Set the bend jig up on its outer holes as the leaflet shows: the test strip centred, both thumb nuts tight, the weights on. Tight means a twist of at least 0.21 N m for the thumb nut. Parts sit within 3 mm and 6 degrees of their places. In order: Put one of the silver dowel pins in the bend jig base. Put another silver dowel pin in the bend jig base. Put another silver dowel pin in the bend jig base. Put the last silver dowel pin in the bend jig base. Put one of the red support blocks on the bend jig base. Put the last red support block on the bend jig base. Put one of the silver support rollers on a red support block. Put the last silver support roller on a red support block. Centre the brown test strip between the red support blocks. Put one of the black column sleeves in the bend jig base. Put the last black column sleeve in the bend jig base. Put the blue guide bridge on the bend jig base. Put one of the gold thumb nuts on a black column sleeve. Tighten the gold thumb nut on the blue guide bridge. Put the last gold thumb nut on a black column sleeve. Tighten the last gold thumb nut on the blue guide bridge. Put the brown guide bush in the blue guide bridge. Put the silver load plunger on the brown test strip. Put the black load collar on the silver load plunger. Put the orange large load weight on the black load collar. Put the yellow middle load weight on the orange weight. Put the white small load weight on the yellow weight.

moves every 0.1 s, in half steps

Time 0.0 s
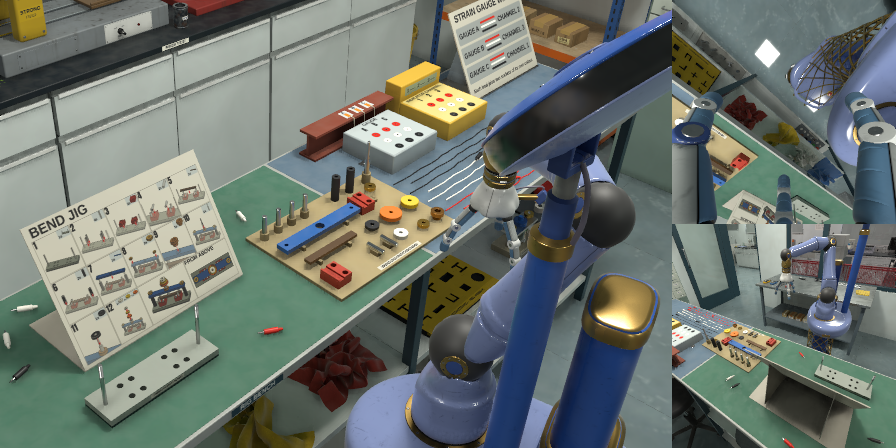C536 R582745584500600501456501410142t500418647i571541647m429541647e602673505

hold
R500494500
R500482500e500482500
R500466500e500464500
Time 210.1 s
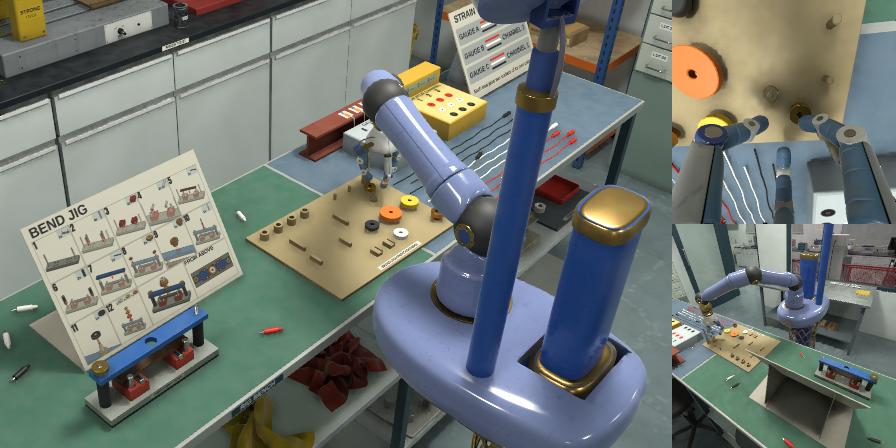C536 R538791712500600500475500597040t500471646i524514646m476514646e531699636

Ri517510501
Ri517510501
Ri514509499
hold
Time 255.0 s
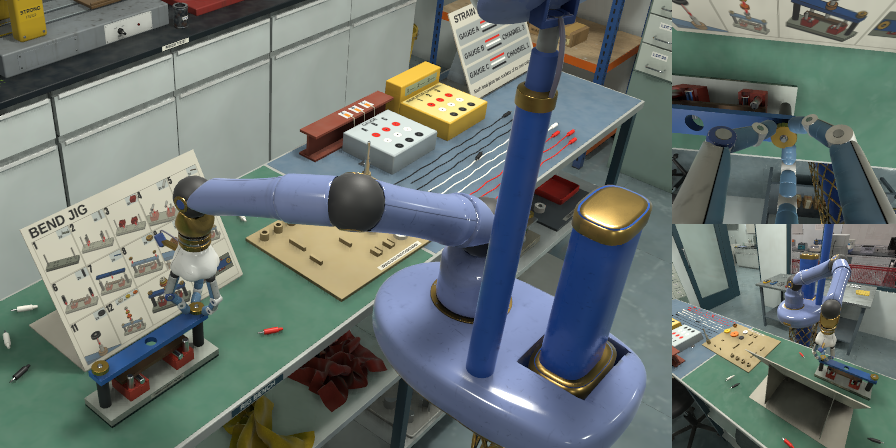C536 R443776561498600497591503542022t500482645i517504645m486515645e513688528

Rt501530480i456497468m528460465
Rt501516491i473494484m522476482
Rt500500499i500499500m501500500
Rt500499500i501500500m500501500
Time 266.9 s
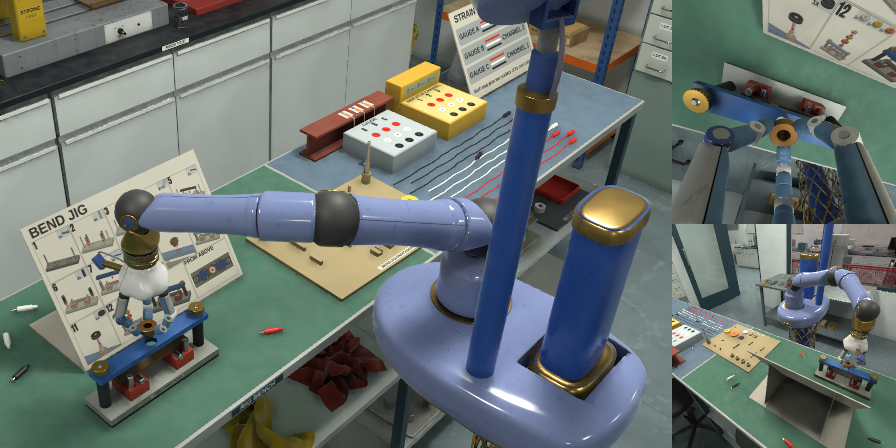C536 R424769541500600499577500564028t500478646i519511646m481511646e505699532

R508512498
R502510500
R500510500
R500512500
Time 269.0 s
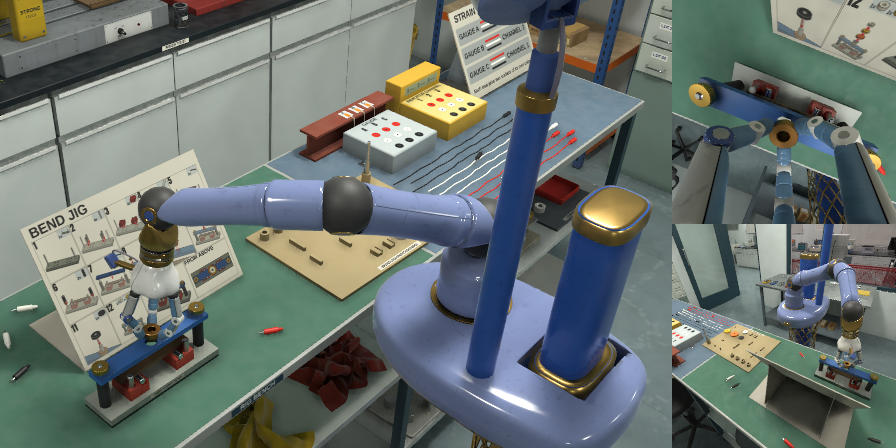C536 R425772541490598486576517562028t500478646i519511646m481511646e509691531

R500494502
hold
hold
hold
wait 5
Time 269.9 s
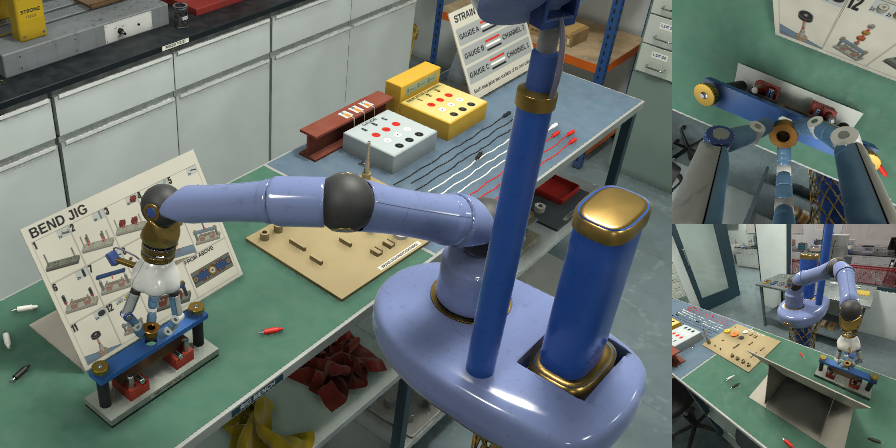C536 R425771541489598484576519562028t500478646i519511646m481511646e510690531

R500500498502500498500
R497502497505500495500
R497504495506500492500
R497504495506500492500
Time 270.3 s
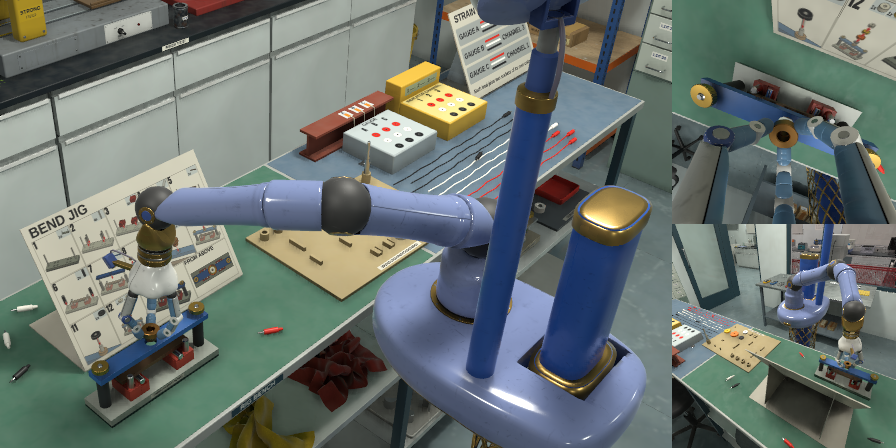C536 R425772540492599487577514563028t500478646i519511646m481511646e508693532

R497500497503500495500
R500500500502500498500
hold
hold
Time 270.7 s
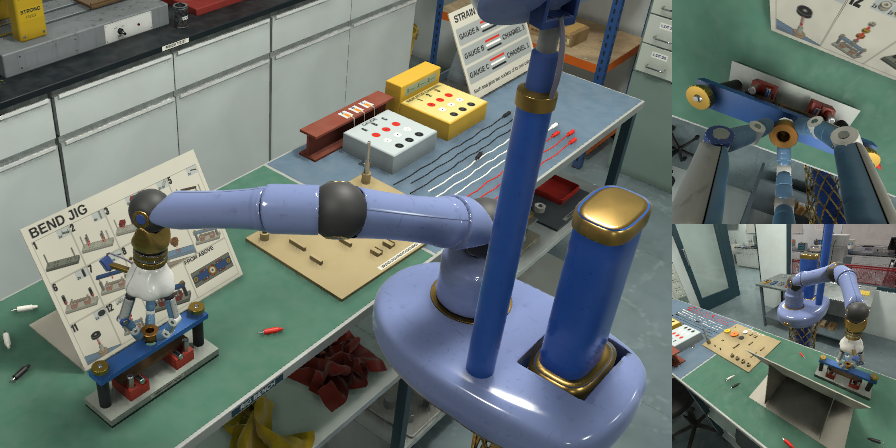C536 R425772540495599489577511563028t500478646i519511646m481511646e507695532

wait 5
R500502500
R500504500
R500506500
R502508500e499508494
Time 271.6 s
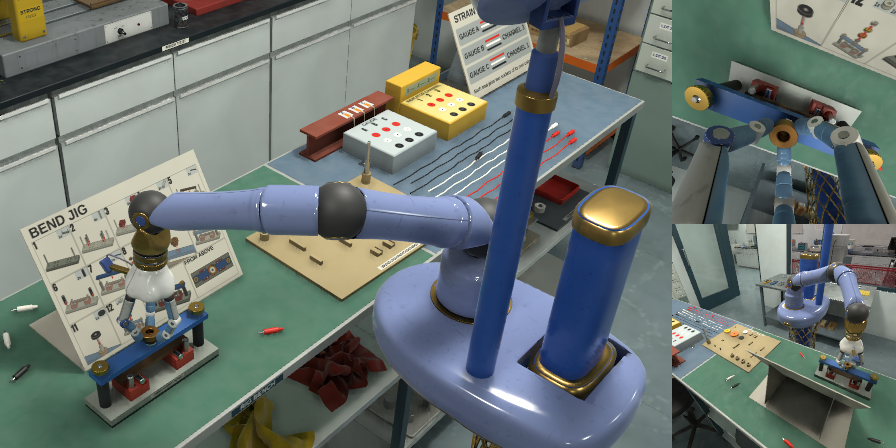C536 R425773540495599489577511563028t500478646i519511646m481511646e507695532

R502510500e498510492
R500510500
R500508500
R500506502
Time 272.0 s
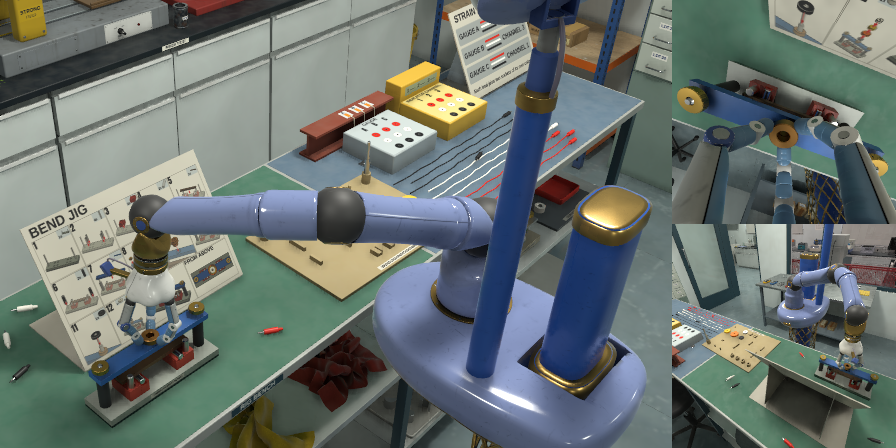C536 R425775540495599489577511563028t500478646i519511646m481511646e507697531

hold
R500502500t499512495i492493496
hold
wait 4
Rt500506497i496497498m506495497
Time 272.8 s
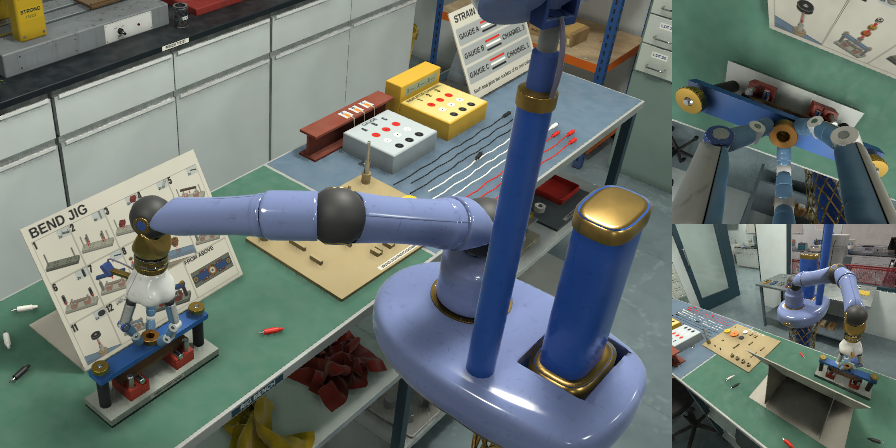C536 R425775540495599489577511563028t500478646i518511646m481511646e507697531

Rt500501500i499500500m501500500
Rt500499500i501500500m499500500
Rt500499500i502501500m499501500
Rt500498499m498501499
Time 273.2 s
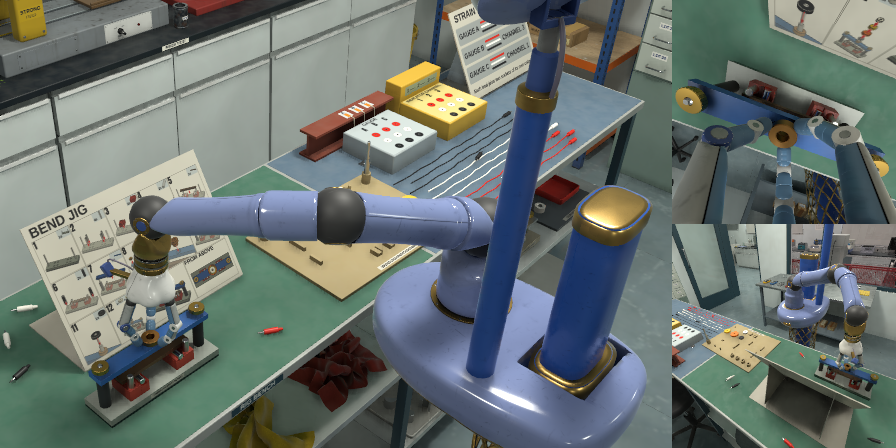C536 R425775540495599489577511563031t500475647i519511645m479512647e507697531

Rt500498500i503502501
Rt500495500i507504501m495502500
Ri509505501
Ri510506502
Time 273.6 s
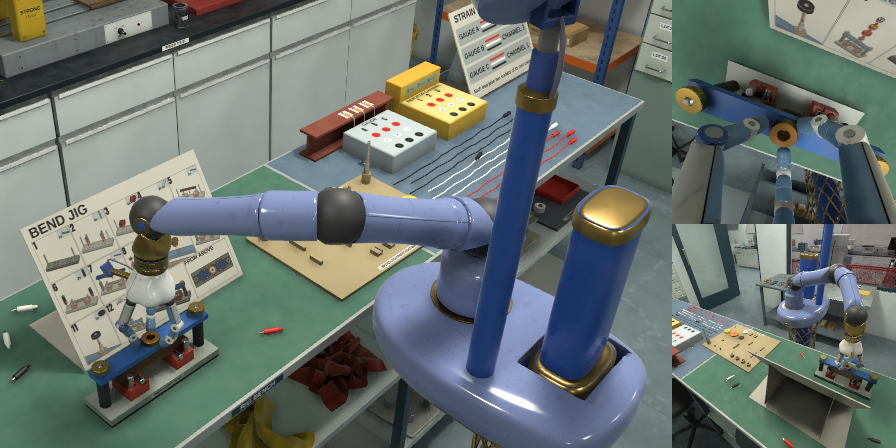C536 R425775540495599489577511563040t500471647i523513645m475514646e507697531

Ri509505502m499501500
Ri508505502
Ri507504502
R500486502i502501501
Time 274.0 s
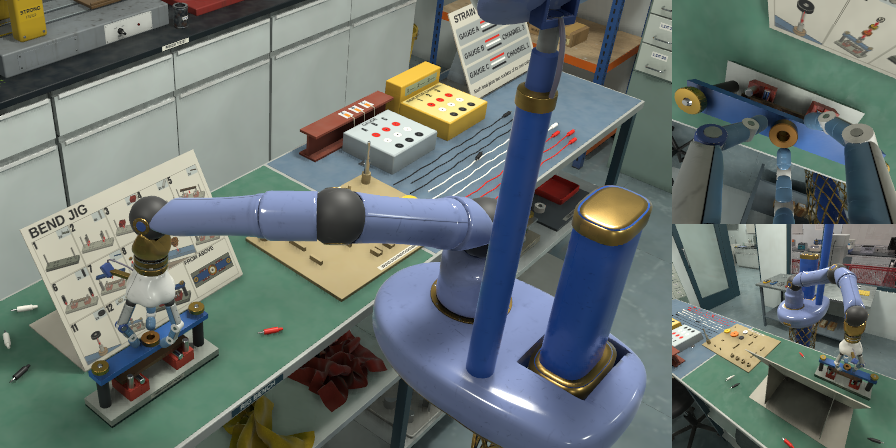C536 R425776540495599489577511563047t500470647i531518647m474515646e507697531

R503458505500502500500i497498500
R519448531500506500500i496498499
R540462569500510498500
R557478598500514498500i498499500e520454508
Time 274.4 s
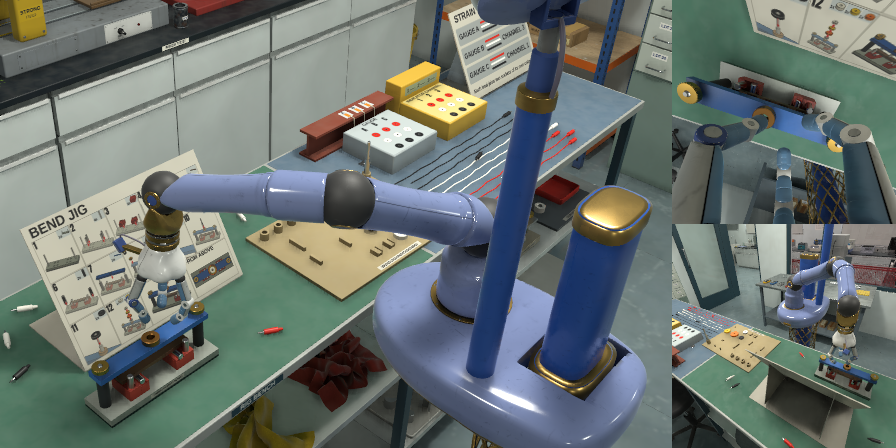C536 R430767550494599489580511559044t500470647i527516646m474515646e510689532

R564490611501516496500
R567494614501520496500
R565494617501522496500
R565494615501524496500e502476528
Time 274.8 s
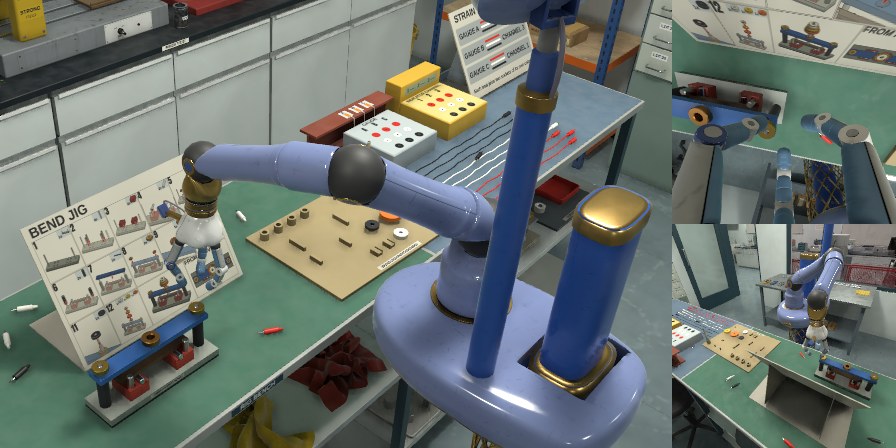C536 R442765571494599490587510548044t500470647i526515647m474515646e513680536

R567496614503524493500e498482529
R567496614503526493500e496484536
R567496614501526496500e492488539
R564494613501528496500
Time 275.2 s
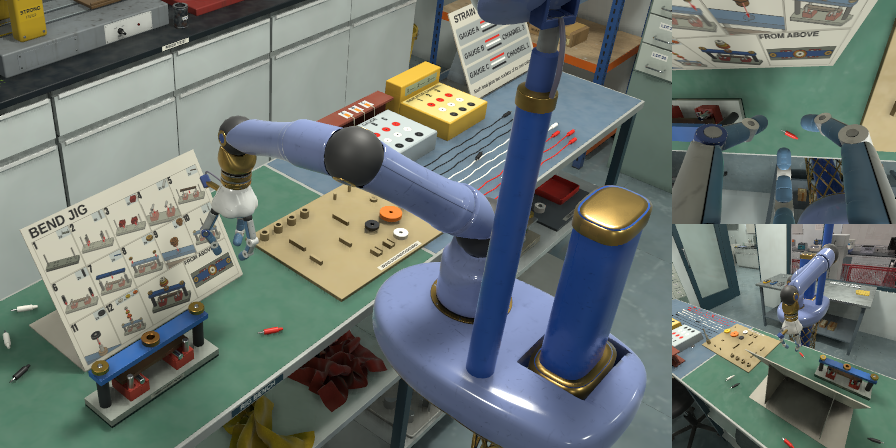C536 R457765595495599491595507531044t500470647i526515647m474515646e513676544

R564494613503530495500
R565496615503530495500
R566494612503530495500e484504555
R566494612503530495500e482508557
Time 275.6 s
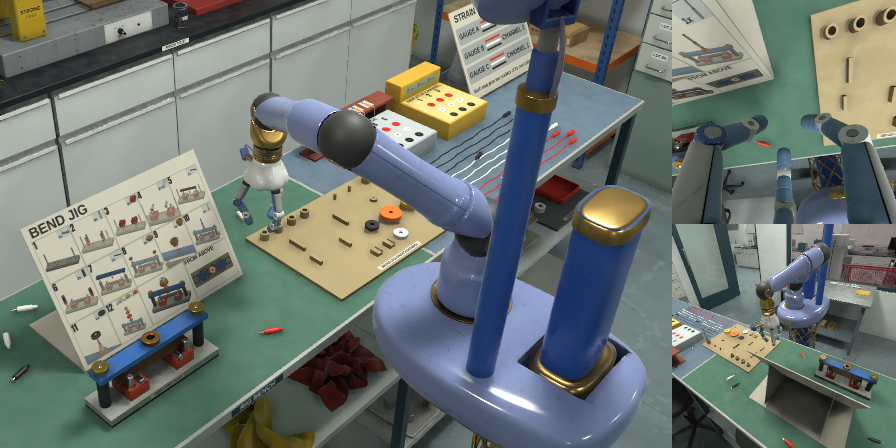C536 R472763623497600493600503506044t500470647i526515647m474515646e510675556

R564496613503530497500e482510566
R564496613502530498500e485512571
R564494613502530498500e488514574
R564494611503530497500e491516578
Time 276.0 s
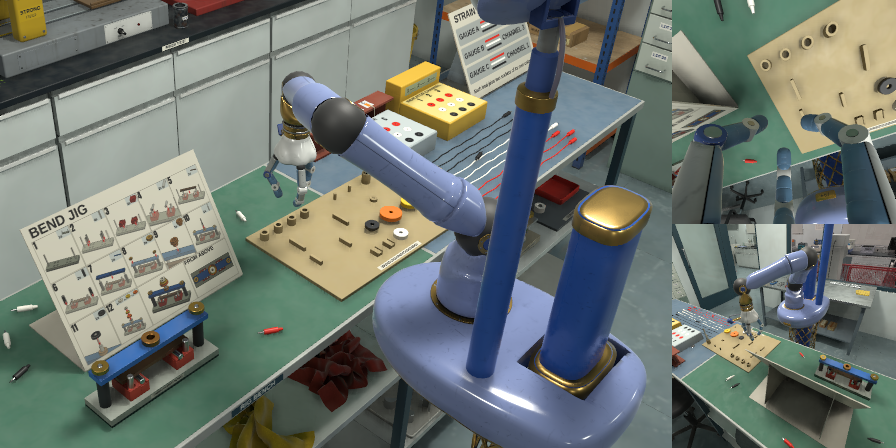C536 R486762647497600495599502484044t500470647i526515647m474515646e507678572

R564494611503530497500e494520583
R564494613503530497500
R564494613503530497500
R566494610503528497500
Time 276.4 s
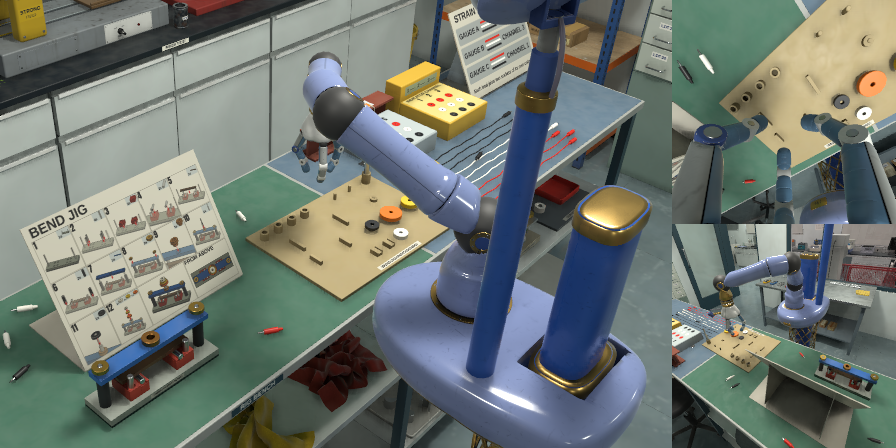C536 R500761672499600496592500462044t500470647i526515647m474515646e507682591

R566496612503526497500e518532596
R564496613504524499500e526536597
R562496611504524499500e536536598
R562494611504522499500e549536600
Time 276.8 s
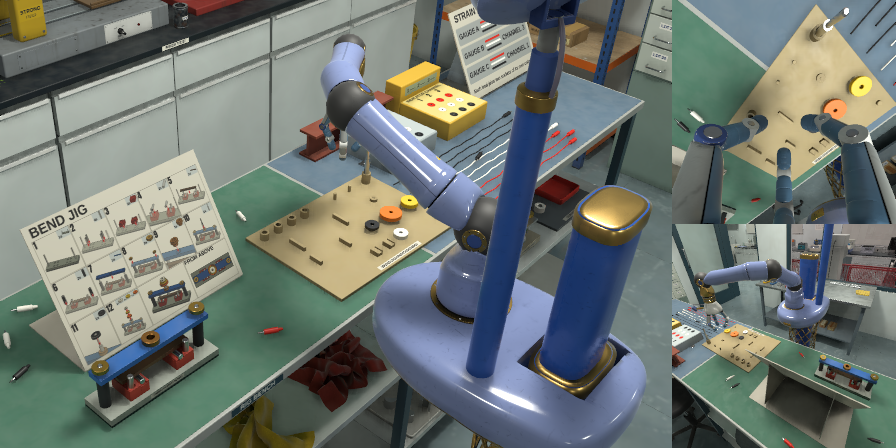C536 R514760696500600498584499446044t500470647i526515647m474515646e513690613

R562494613504522499500e562540603
R562498611504520501500e575546604
R559504606504516501500
R545518582502512502500
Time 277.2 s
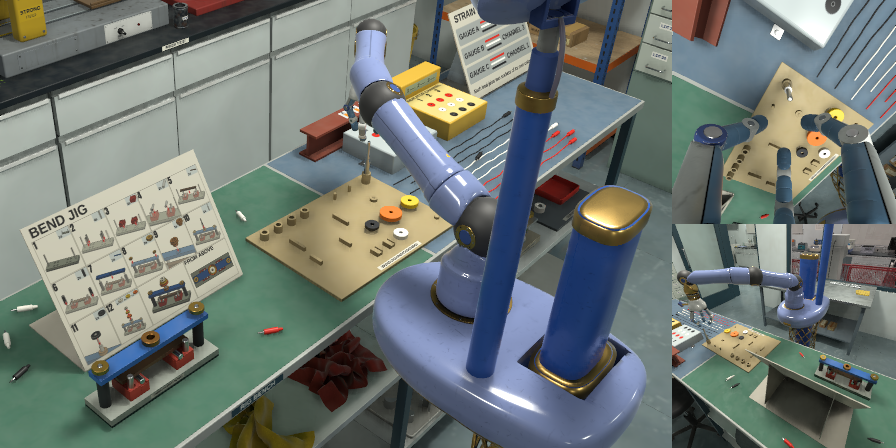C536 R526760716501600499576499436044t500470647i526515647m474515646e530700635

R525536548502508502500
R506534519
R497518505
hold
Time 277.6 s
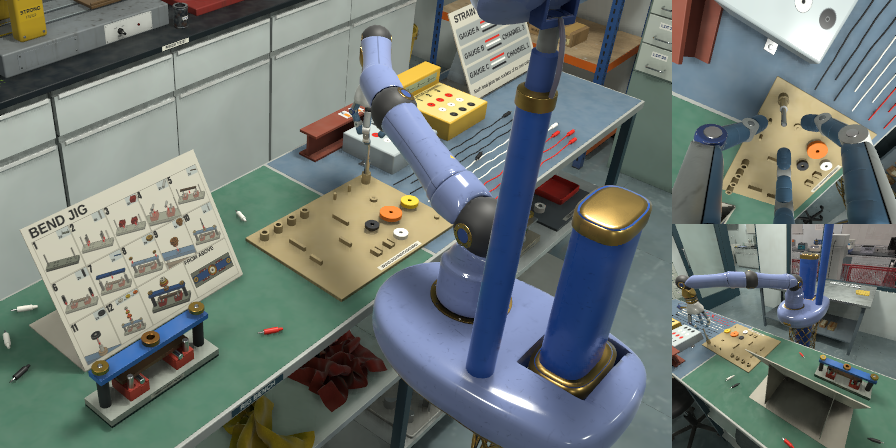C536 R530766723500600499574499433044t500470647i526515647m474515646e536706642

hold
hold
R500498500
hold
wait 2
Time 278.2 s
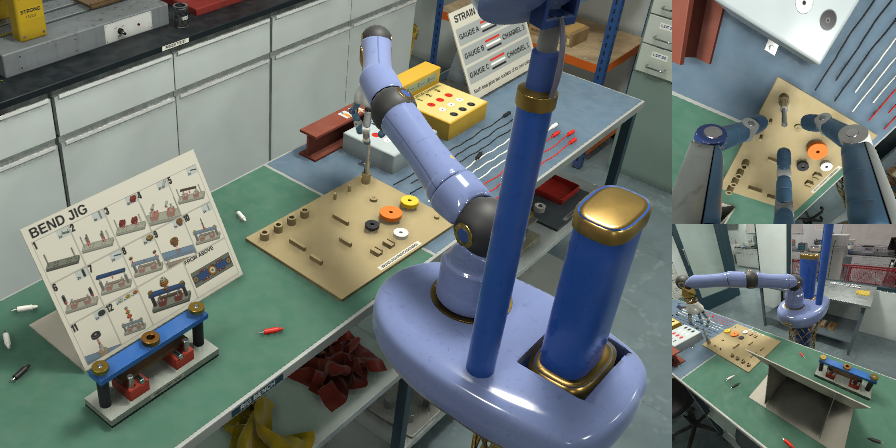C536 R530766723500600500574500433044t500470647i526515647m474515646e536705641

R502524502t500505500i495497500m504498500
R503550503
R502564502t500505500i495497500
R500564500t500505500i495497500m504498500
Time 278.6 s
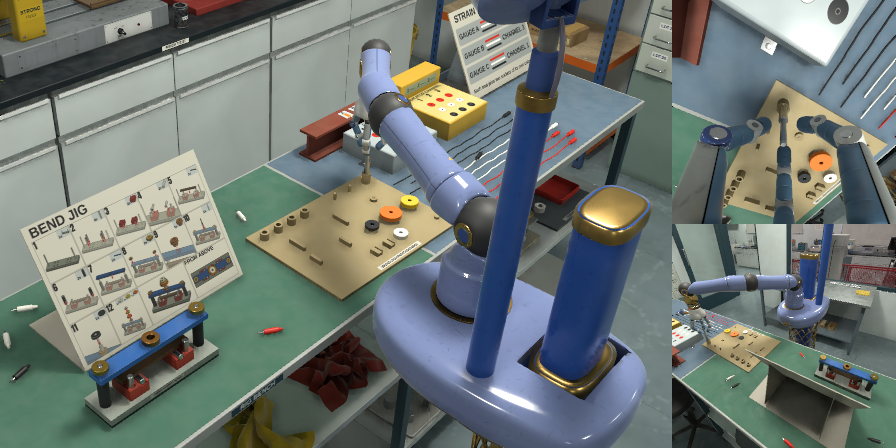C536 R530777723500600500574500433034t500476647i521512647m478513646e535709642

R500556500t500505500i495497500m504498500
R500548500t500505500i495497500m504498500
R500528500t500505500i495497500m504498500
Rt500505500i495497500m504498500
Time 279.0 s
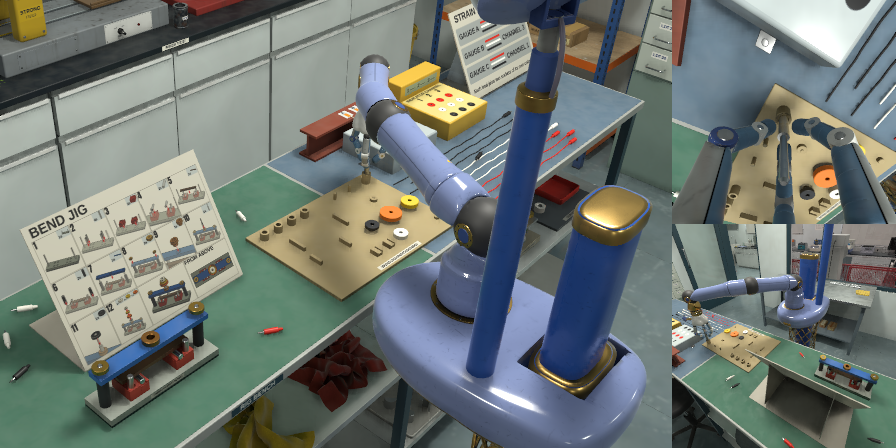C536 R530785723500600500574500433022t500482647i516509647m482511646e534713642

Rt500505500i495497500m504498500
Rt500505500i495497499m504497500
Rt500505500i495497499m504497500
Rt500505500i495497500m504497500
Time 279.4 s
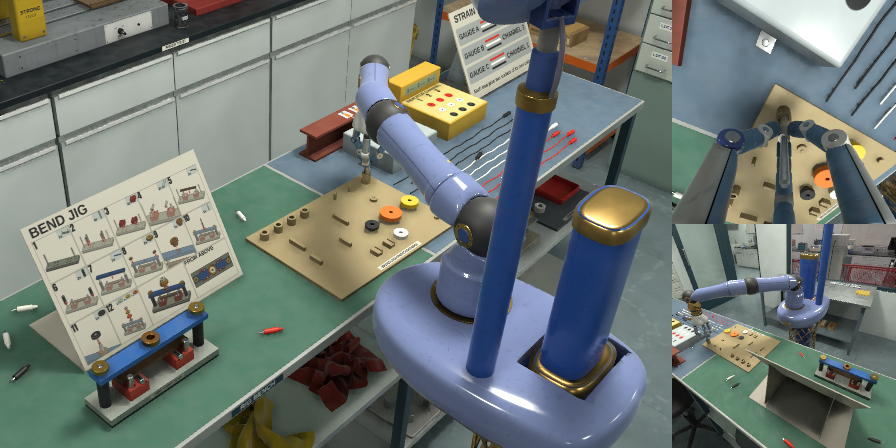C536 R530785723500600500574500433012t500487647i511506647m486508647e534713642

Rt500500499i499500500m504497500
Rt500504498i495497497m504498498
Rt500509495i489494493m510494494
Rt500512494i485492491m514492491
R500494500t500509495i489493493m511494493
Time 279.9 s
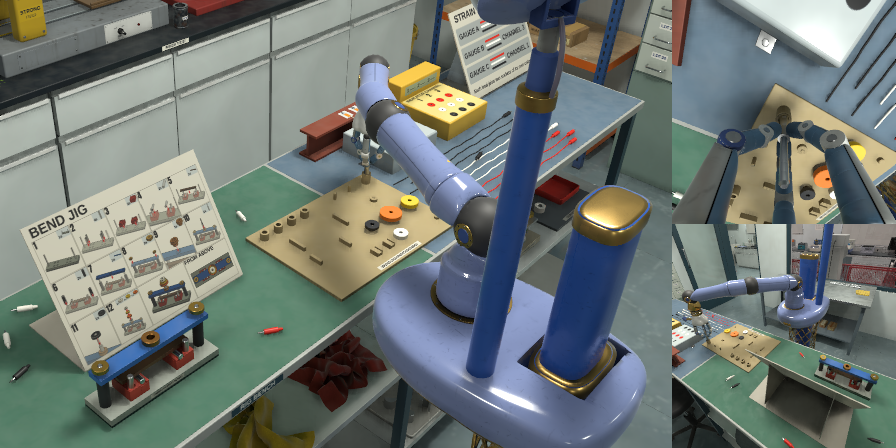C536 R530785723500600500574500433009t500488646i510506646m488507646e534713642

R500472500t500509496
R499446496500498500500
R486432472500496500500e468458468
R469434443500492500500i488493493
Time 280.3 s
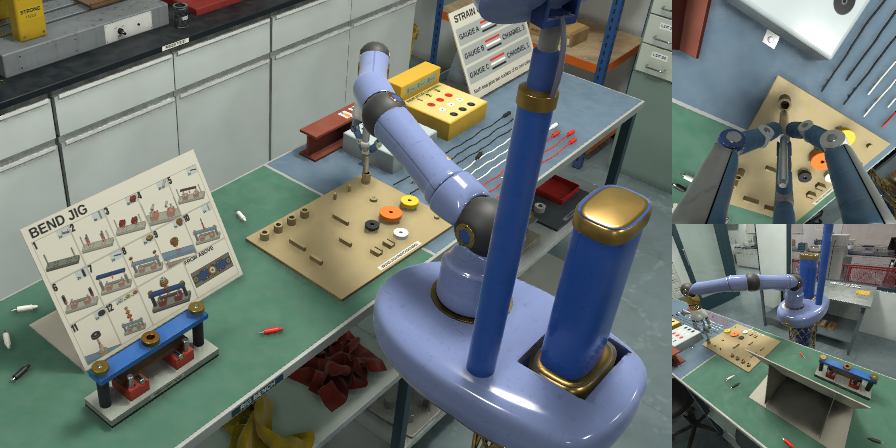C536 R528774719500600500576500434009t500488646i510505646m488507646e531708639

R451452417500488500500t500511495i487493492m513492493
R442472398500484498500t500512494i485492491m514491492
R438484389500482498500t500512493i485491490m515491491
R438486387498480498500e437460395
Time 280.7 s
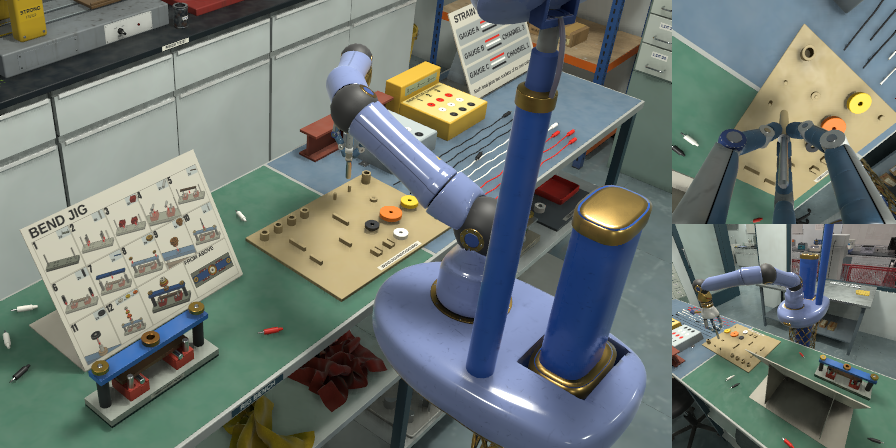C536 R515768698499600501583501444008t500489646i510506646m488507646e515694619

R438486389498478498500
R438486389498476498500
R438486389498476498500
R436486389498474498500e480470400
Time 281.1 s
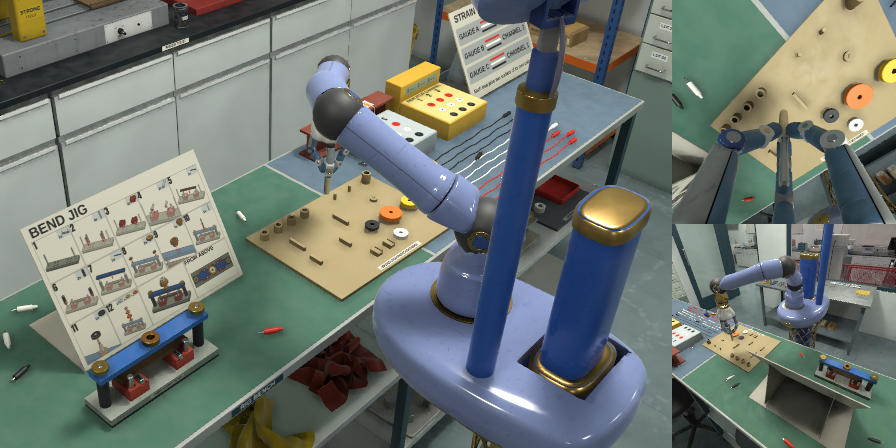C536 R502765674500600501591501459008t500489646i510506646m488507646e507686597

R436486389498472498500e485474399
R436486389498472498500
R438486389498472500500
R439486391500472500500
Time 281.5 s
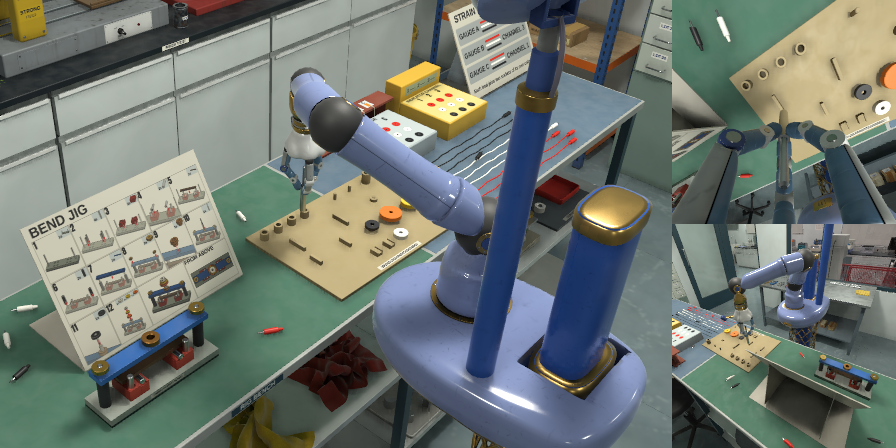C536 R490763654500600500597500477008t500489646i510506646m488507646e505679576

R437486391500470498500e511484413
R437486391498470498500e513490421
R437488391498470500500e518490426
R439488391498470500500e522490432
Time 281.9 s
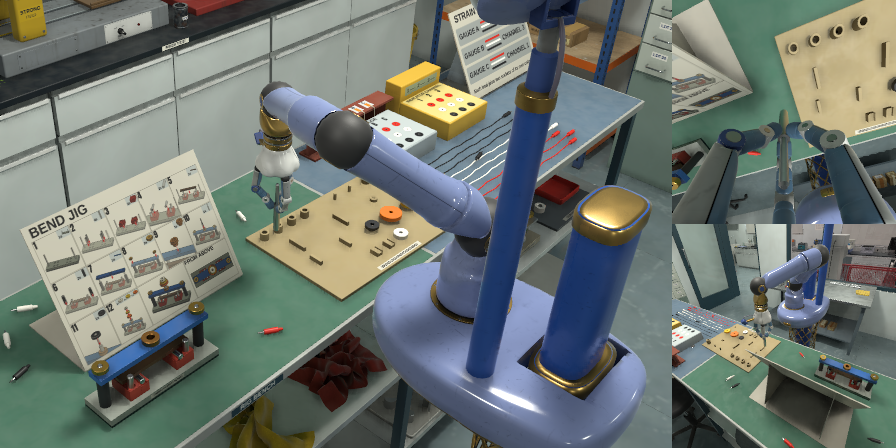C536 R475760627500600501600500502008t500489646i510506646m488507646e509676557

R439486391498470500500e521492438
R439486393498472500500
R437486393498472500500
R437486391498472500500
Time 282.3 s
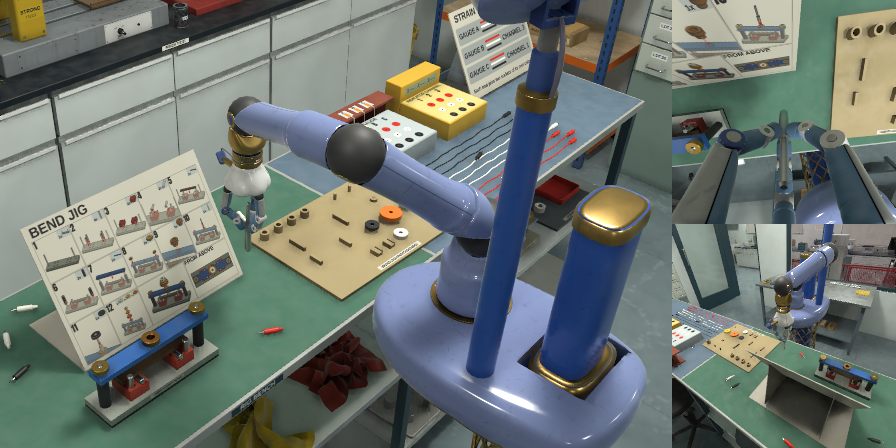C536 R461757604500600500597500523008t500489646i510506646m488507646e513675544

R437486391500472500500e513508456
R439486393500472500500e508514461
R439486393498474500500e505516468
R437486393498476500500
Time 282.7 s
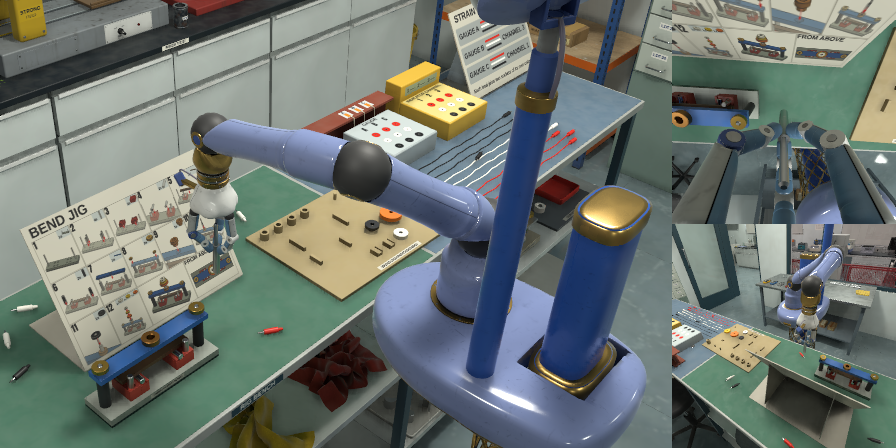C536 R450754583500600501592499540008t500489646i510506646m488507646e515678536

R437486391498476500500
R437486391498478500500
R437486391498480502500
R437488393498480502500e478538495
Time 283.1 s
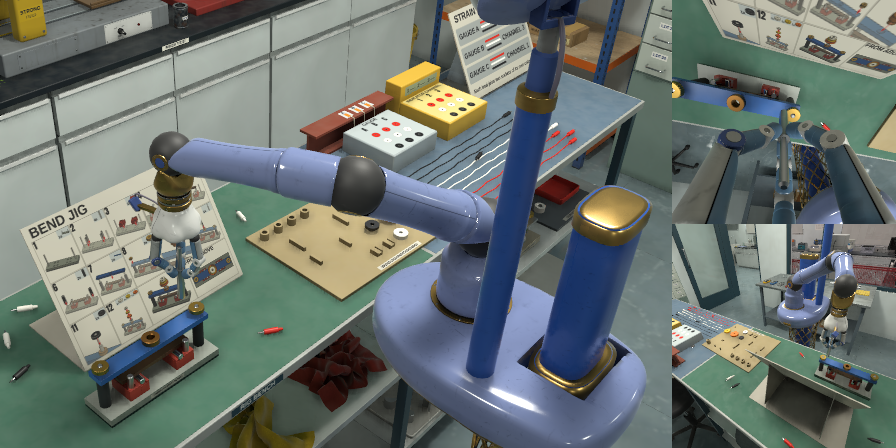C536 R435751557500600501583499556008t500489646i510506646m488507646e513683533

R440492399498484500500e470546503
R446502408498486500500t500511494m516490490e466548512
R464522440498490500500
R484536473
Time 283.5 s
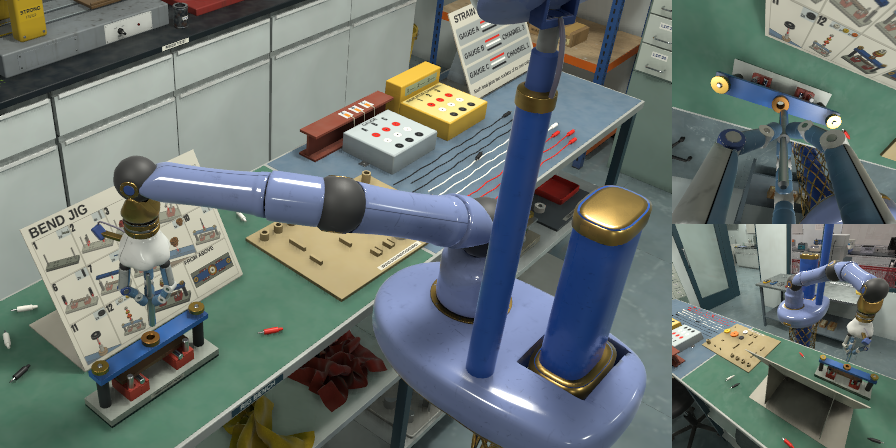C536 R425754540501600501577499564008t500489646i510505646m488507646e507693534

R494526493498498502500
hold
hold
R498498502
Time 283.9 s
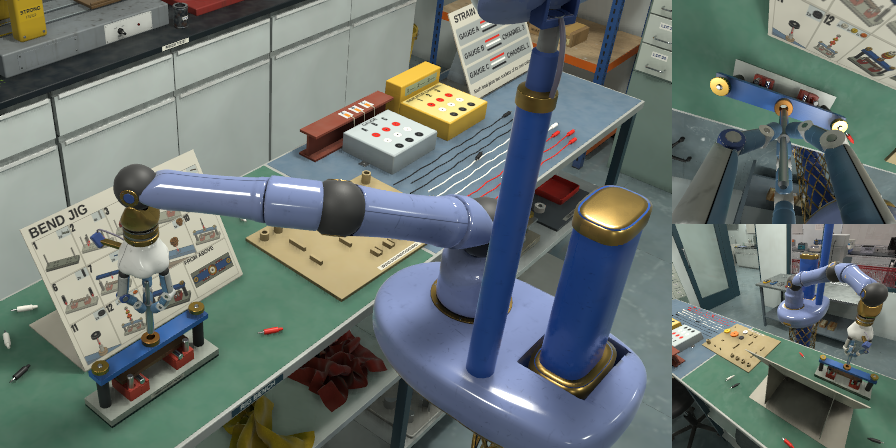C536 R425756540500600500577500564008t500489646i510505646m488507646e507694533

hold
hold
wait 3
R500508500498500498500
R498516502
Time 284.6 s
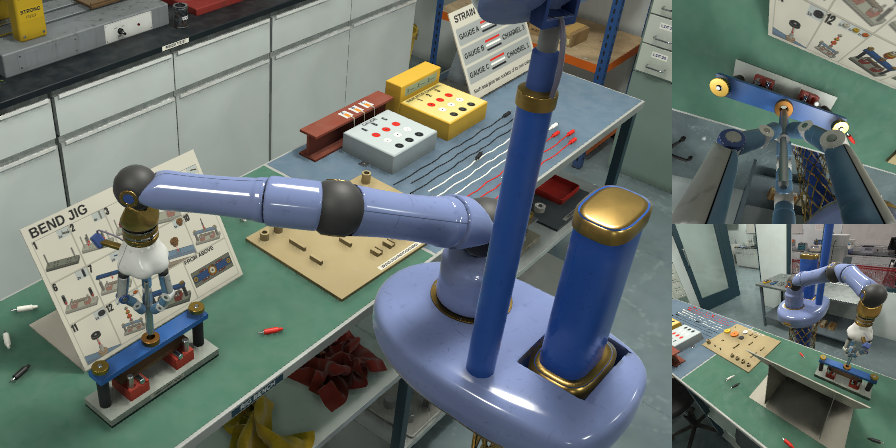C536 R425757540500600500577500564008t500489646i510505646m488507646e506695534

R498518502500500498500
R500516500
R500522500
R500532500
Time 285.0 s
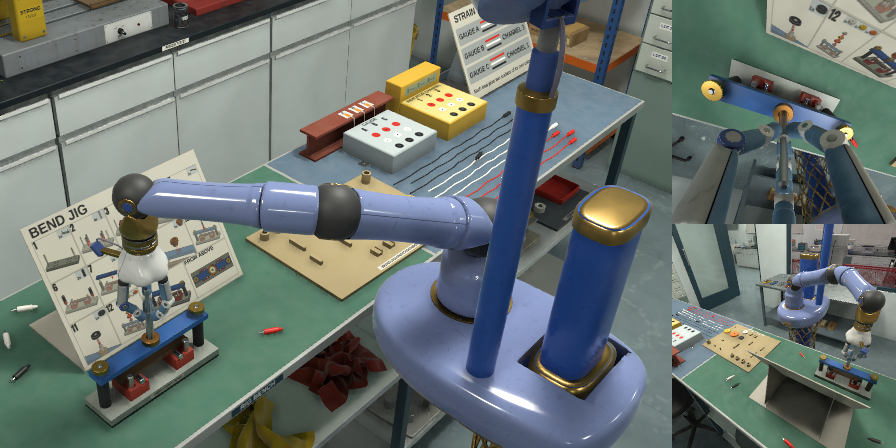C536 R425762540501600499577499564008t500489646i510505646m488507646e505697534

R500540502
R500546502
R500540502
R500528502
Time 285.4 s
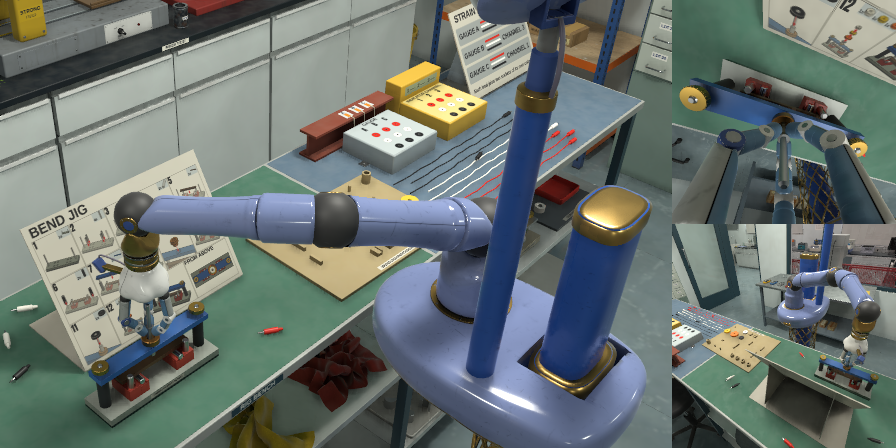C536 R425771540502600499577499564008t500489646i510505646m488507646e505700532

R500514502
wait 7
Rt500509496i488493493m513492492
Rt500503499i495497498m505497498
Rt500499500i501500500m499500500
Ri501501500m499501500
Rt500498500i501501500m499501500
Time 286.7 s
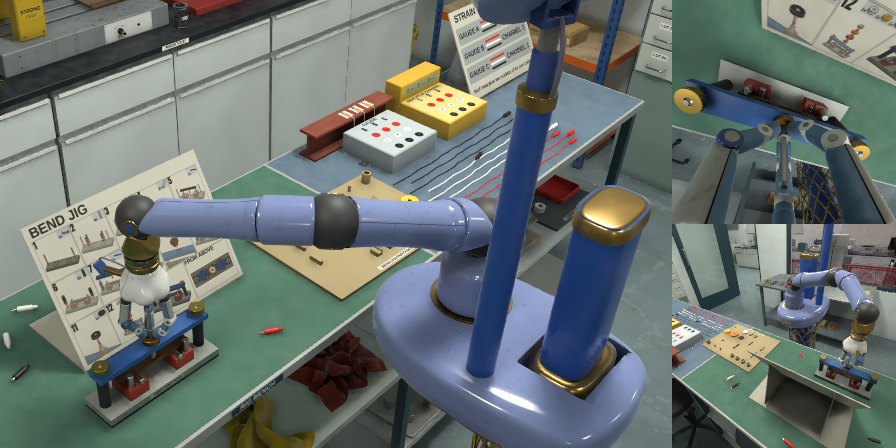C536 R425772540501600499577499564012t500487646i511506646m486508646e505700532

Rt500498500i502501500m498501500
Rt500495500i505503500m496502500
Rt500489500i510506500m491505500
Rt500485500i514508500m487508500
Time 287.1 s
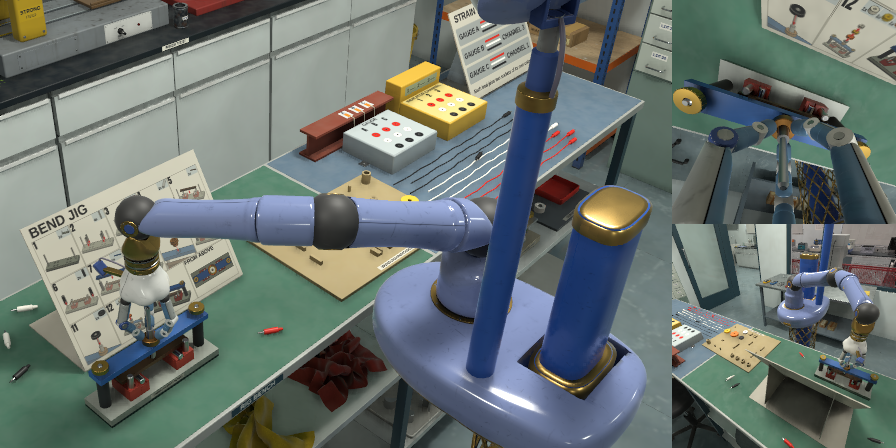C536 R425772540501600499577499564026t500479646i517510646m481511646e505700532

Rt500484500i515509500m486508500
Rm491505500
hold
Rt500498500
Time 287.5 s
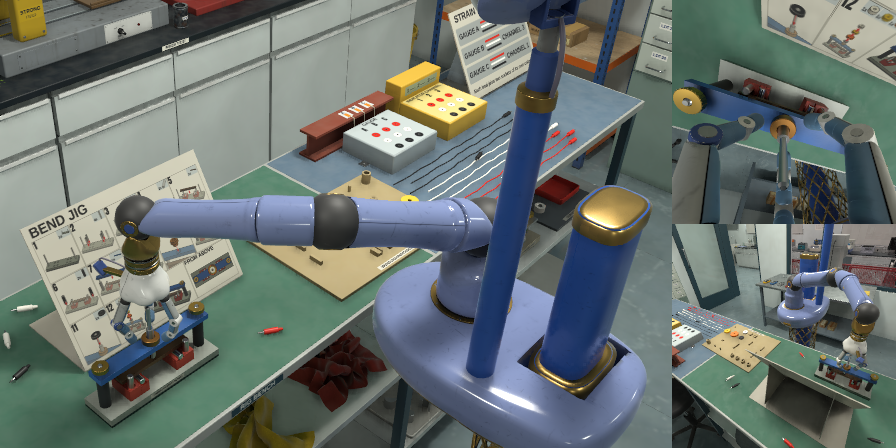C536 R425772540501600499577499564053t500465646i530517646m470517646e505700532

hold
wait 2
R502496500
R502474500
R500446500
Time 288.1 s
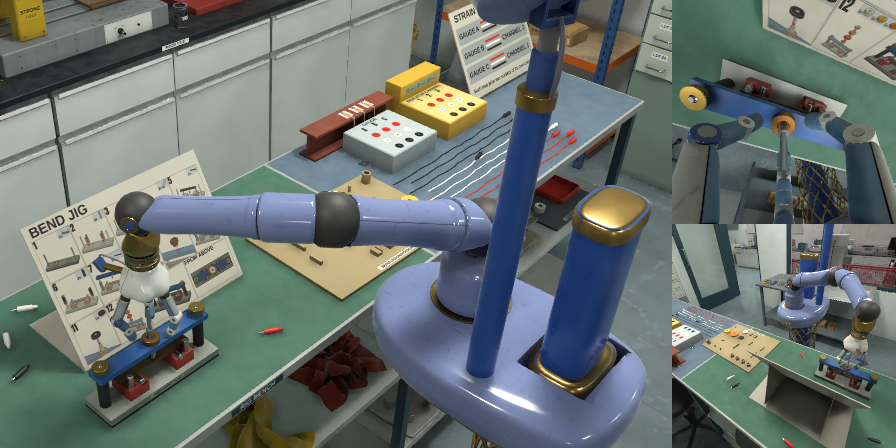C536 R425768540501600499577499564054t500465647i530518646m470517646e505699532

R500416500e503476514
R505398505e504470516
R525412529e520450506
R550442558500502498500e537436492
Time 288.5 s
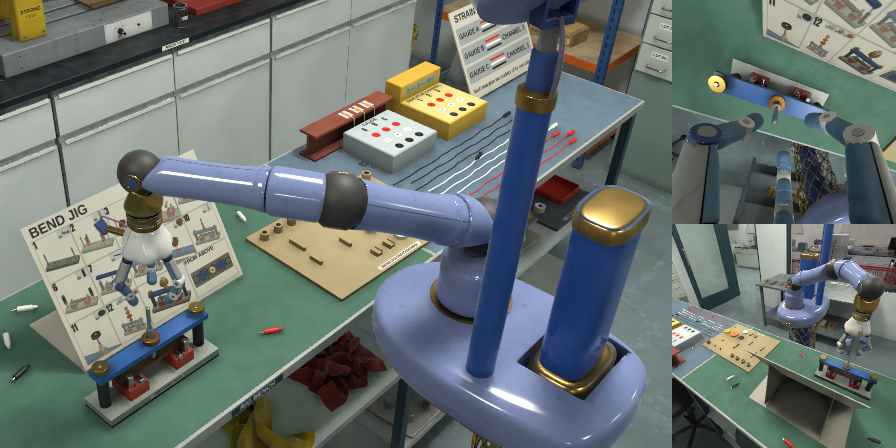C536 R427751543501600500577500564054t500465647i530518646m470517646e507691534

R569482579500504498500e547438481
R575514590500504500500e545450482
R579530595502504500500e537458490
R581532597502504498500e528464498
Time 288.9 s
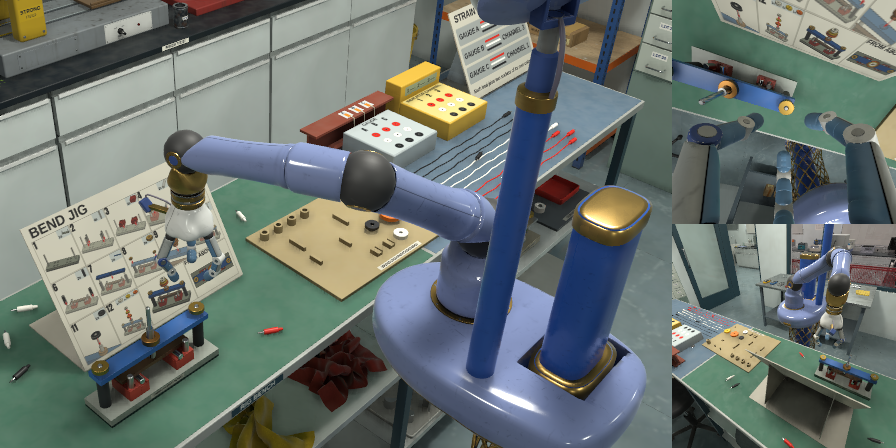C536 R442752561500600499579501562054t500465647i530518646m470517646e517679531

R581532597502504498500e522468505
R581534595502504498500e517474513
R581534595502504498500e510478518
R581532595502504500500e505480523
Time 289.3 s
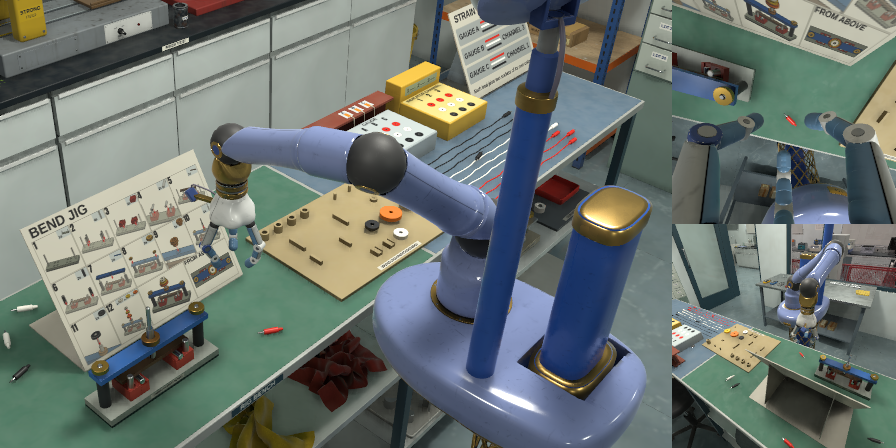C536 R461759583500600498581501559054t500465647i530518646m470517646e521673534

R581532595502506500500
R581532595503506497500
R581532595502506498500
R581534595502506500500e483492545
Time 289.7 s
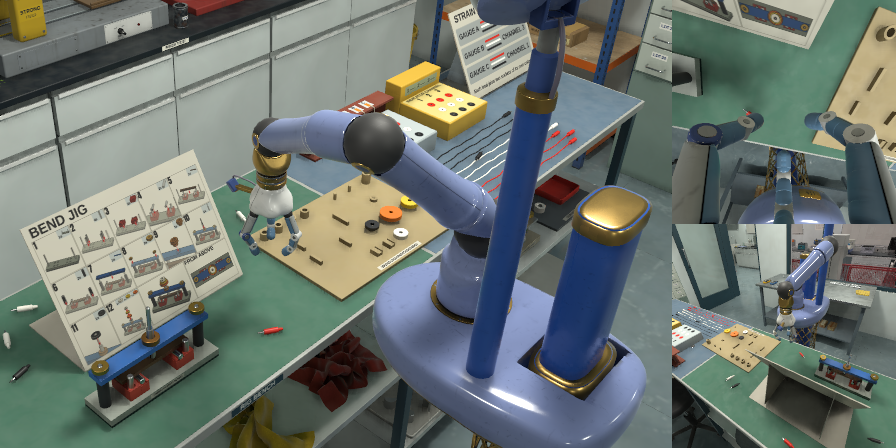C536 R478766604500600498583501555054t500465647i530518646m470517646e520669542

R580532593502504500500e480498550
R578530591502504498500
R578530593502506498500
R578532593502506500500
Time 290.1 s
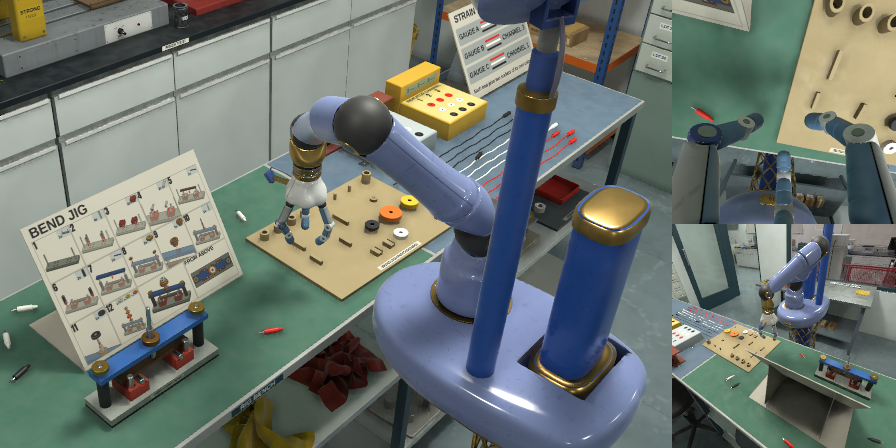C536 R494773624500600499585500552054t500465647i530518646m470517646e516668556

R578532593502504500500e478510577
R580530593502504500500e479516581
R578530593502504500500
R578530591502504500500
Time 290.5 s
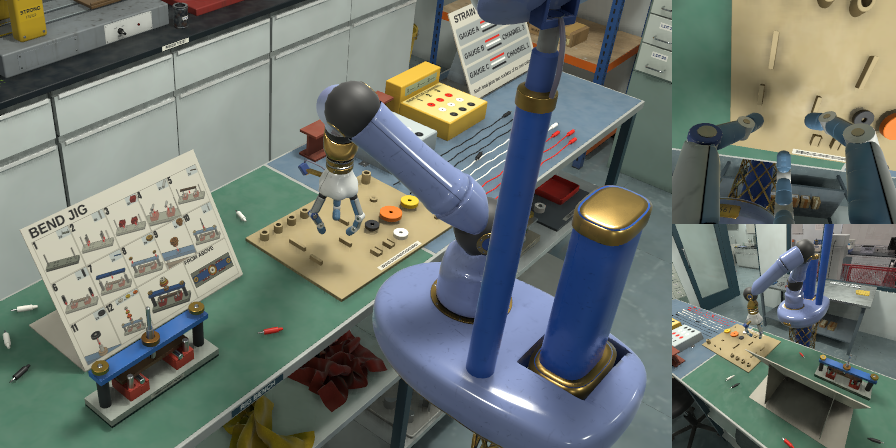C536 R511780644500600499587501550054t500465647i530518646m470517646e512671574

R578530591502504500500
R578530591502504500500e499530595
R575528590502504500500e502534592
R569528581e509534586
